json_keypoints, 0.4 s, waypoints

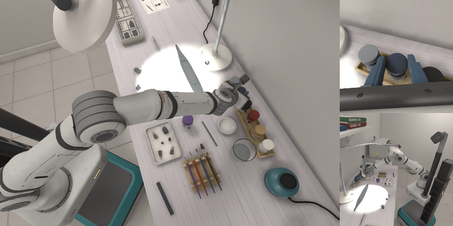R 581 665 66, 30 76 -58, 93 -37 0, 38. Camera 515 190 718, -23 36 -91, 90 43 -6
{"arm": {"points": [544.7, 574.2, 135.9, 553.9, 675.9, 66.3, 608.2, 654.2, 66.4]}}

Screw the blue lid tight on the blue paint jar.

{"arm": {"points": [519.2, 592.7, 123.7, 572.3, 673.9, 52.4, 587.8, 661.2, 52.2]}}
